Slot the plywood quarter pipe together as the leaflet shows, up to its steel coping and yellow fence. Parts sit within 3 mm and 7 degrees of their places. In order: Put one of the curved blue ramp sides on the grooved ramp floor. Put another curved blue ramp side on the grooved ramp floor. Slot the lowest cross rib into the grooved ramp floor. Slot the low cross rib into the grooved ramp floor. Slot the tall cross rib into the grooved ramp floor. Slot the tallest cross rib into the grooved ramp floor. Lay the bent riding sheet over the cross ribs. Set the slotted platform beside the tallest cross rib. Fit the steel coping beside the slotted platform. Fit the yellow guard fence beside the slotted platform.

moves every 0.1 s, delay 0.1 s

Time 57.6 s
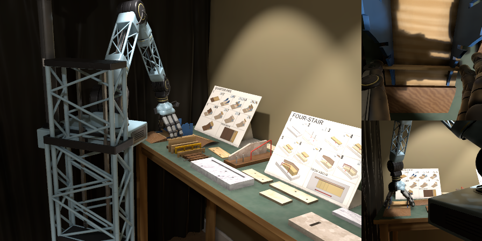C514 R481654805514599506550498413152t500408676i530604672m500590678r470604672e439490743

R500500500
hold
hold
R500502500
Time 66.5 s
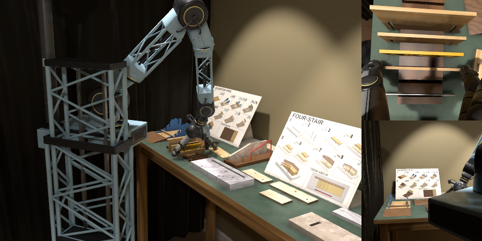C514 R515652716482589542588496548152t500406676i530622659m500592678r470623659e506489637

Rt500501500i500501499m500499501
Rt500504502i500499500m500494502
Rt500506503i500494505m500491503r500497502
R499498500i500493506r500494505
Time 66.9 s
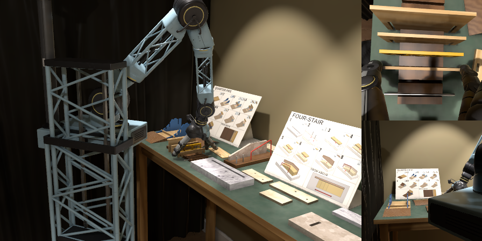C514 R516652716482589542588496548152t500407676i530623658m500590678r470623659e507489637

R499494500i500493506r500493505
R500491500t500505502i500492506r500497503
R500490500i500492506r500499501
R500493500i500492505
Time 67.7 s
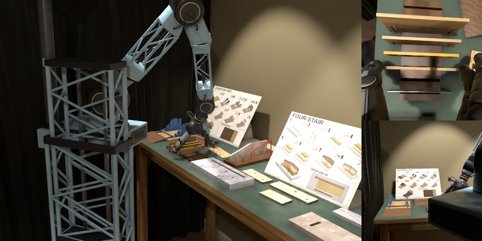C514 R515648716482589542588496548152t500408676i530607670m500590678r470614666e503485637

R500497500500501500500
R500491500500504500500i500499500
R499481501500508500500
R498470503500512500500
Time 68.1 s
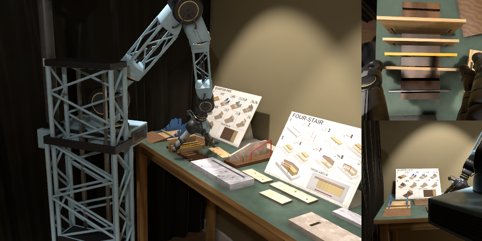C514 R515646716483589542589496544152t500408676i530604672m500589678r470613667e501484637

R495467510500516500500
R491473522500518501500
R488484534500519501500
R485493544500520500500
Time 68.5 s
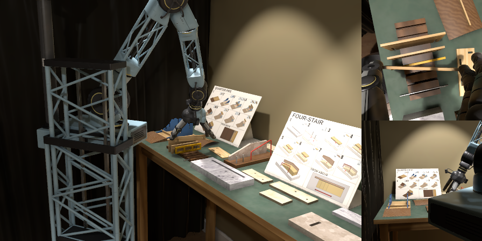C514 R513634723493589545597497522152t500408676i530603672m500589678r470613667e487474639

R483498547500519500500
R483500545500517500500
R485500542500516499500
R485500542500516499500
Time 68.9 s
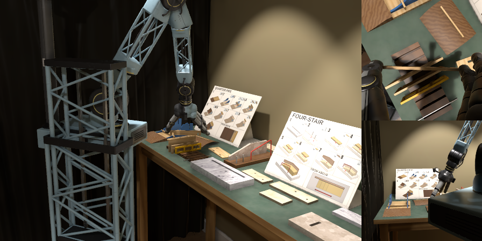C514 R507633742504589545600498496152t500408676i530603672m500589678r470613667e486471653

R484500544500517500500e506504533
R485500546500518500500e513509529
R484500547500519500500e514512533
R482500549500518499500
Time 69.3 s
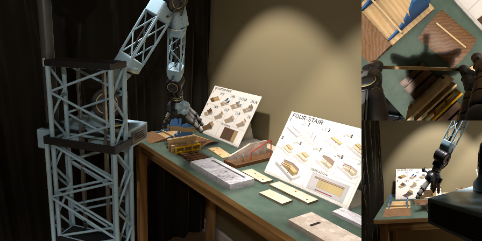C514 R501633760515589542596498471152t500408676i530604672m500589678r470613667e487473667

R483499548500517499500
R484499548501518499500
R484500549501518499500
R483500551500519500500e504519546
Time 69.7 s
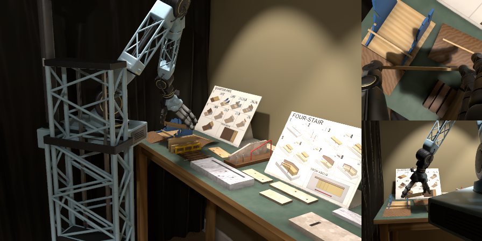C514 R494633780525589537585498447152t500408676i530604672m500589678r470613667e490477684

R482499552500519500500e502521548
R482501549500519499500
R485506542501518499500
R488512533501516499500
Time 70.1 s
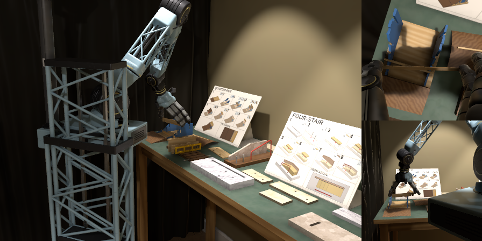C514 R487634800534590528567498425152t500408676i530604672m500589678r470613667e491485704

R494518520501513500500
R497520509500510500500
R500517503501507499500
R500511500501504499500
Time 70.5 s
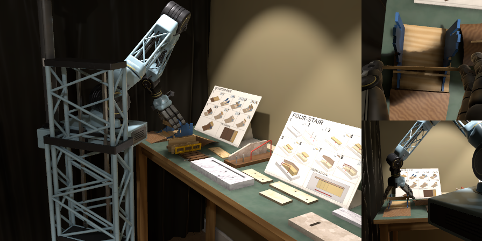C514 R484641808539590522552499414152t500408676i530604672m500589678r470613667e491494718

R500505499500502500500
hold
hold
hold
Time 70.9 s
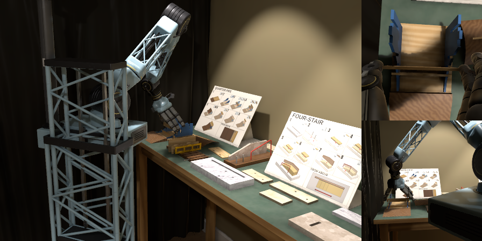C514 R485643807540589521549499413152t500408676i530604672m500589678r470613667e492497721

hold
R501501500
R502503499500501499500t500503501m500492503
R503504499
R503504499
R503503500
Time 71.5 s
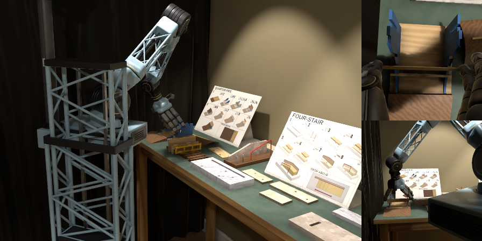C514 R485644807540589521549498413152t500407676i530604672m500589678r470613667e492497722

R502504500
R500507501
R500509500
R500508500
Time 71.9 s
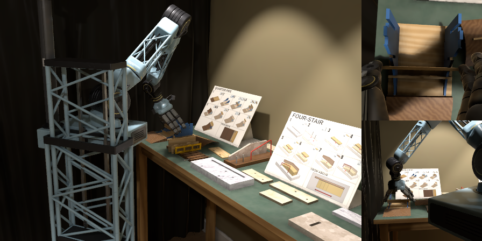C514 R486646807540589521549498413152t500407675i530604672m500589679r470613667e492498723

R500505499
R500503500
R500503500
hold
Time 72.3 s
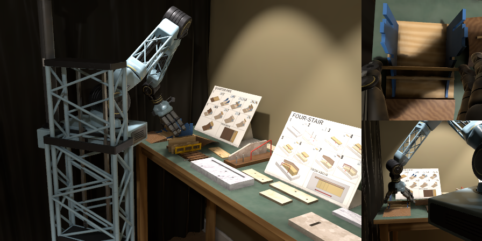C514 R486649807541589521549498413152t500407675i530604672m500589679r470613667e493500724

hold
hold
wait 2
R500499500
R500497500
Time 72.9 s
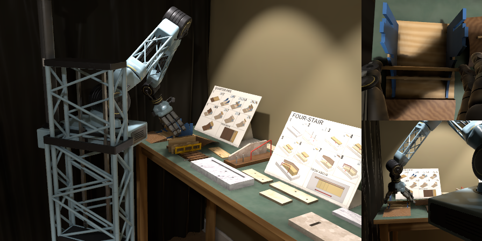C514 R486649807541589521549498413152t500407675i530604672m500589679r470613667e493500724

Rt500505502m500494502
R501498499500500501500
R501500499499500501500
hold
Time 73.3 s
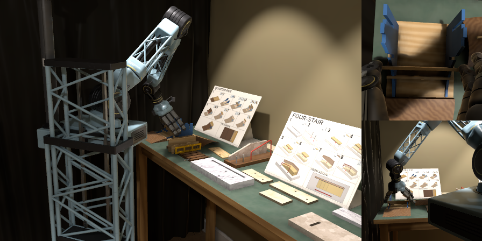C514 R486648807540589521549498413152t500407675i530604672m500589678r470613667e493500724

R500502500
R500502500
R501502500
R500502500
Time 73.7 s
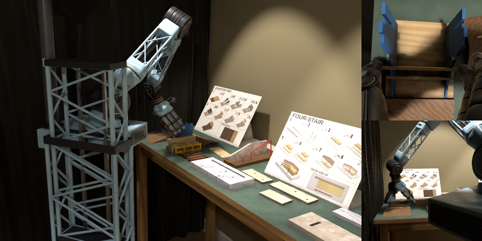C514 R486649807540590520549498413152t500407676i530604672m500589678r470613667e493500724

hold
hold
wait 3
R500504500
R500507500e505507503
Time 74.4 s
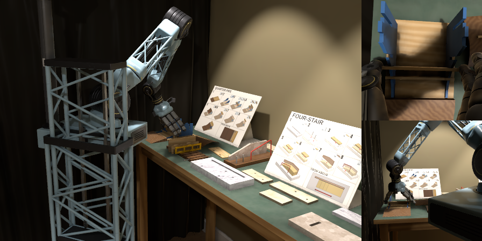C514 R486649807540590520549498413152t500407676i530604672m500589678r470613667e493500724

R500507500
R500505500
R500502500
hold
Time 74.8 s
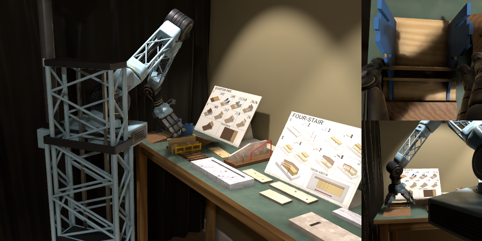C514 R486652807540590520549498413152t500408676i530604672m500590678r470613667e495503725

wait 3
Rt500502501i500501499m500494502
Rt500494497i500505497m500504498r500502498
Rt500484490i500510493m500511494r500506495
Rt500478485i500511492m500520489r500506494
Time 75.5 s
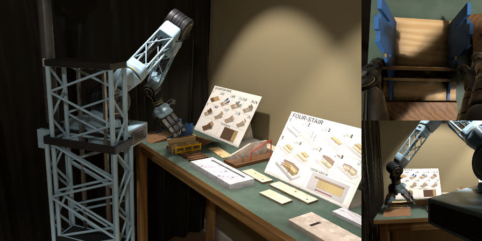C514 R486652807540590520549498413152t500406675i530605671m500590678r470613667e495503725

Rt500480486i500510492m500524485r500502497
Rt500483486i500507493m500519487r500502496
Rt500491491i500504496m500512491
Rt500495495
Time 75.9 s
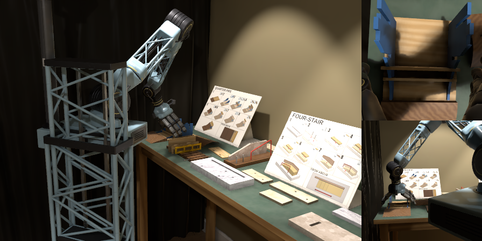C514 R486652807540590520549498413152t500385661i530616662m500613664r470616662e495503725

hold
R500497499500499500500t500504504i500496502m500496502r500497502
R500492499500497500500t500508507i500492505m500492504r500493504
R500484499500493500500t500511510i500489507m500489507r500490507
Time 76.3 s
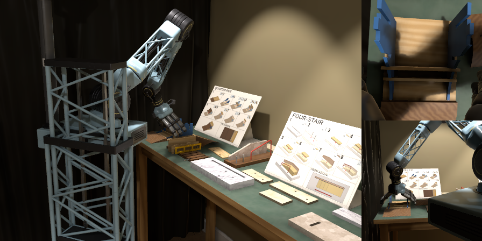C514 R486652807540590520549498413152t500381656i530617661m500618661r470617661e495503725

R500475499500488500500t500512510i500488508m500489508r500488508
R502471494500484500500t500512509i500490507m500489508r500490507
R504473486500482500500t500507505i500495504m500494504
R507481477500481500500t500506504i500496503m500494504r500495504
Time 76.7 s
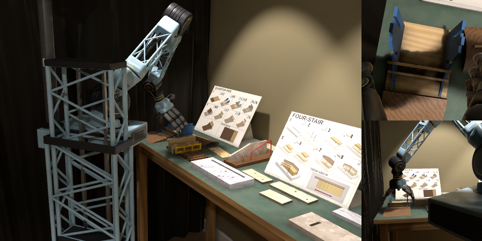C514 R486643806537589526562497422152t500393667i530604669m500605669r470605669e493495717

R509489468500481500500t500501500i500499501m500499501r500499501e504480458
R511496461500481501500t500504502i500498501m500498501r500499501
R513499458501481501500t500501501i500499501m500499501r500497502
R512500457501481500500t500499499i500499500m500499500r500498501
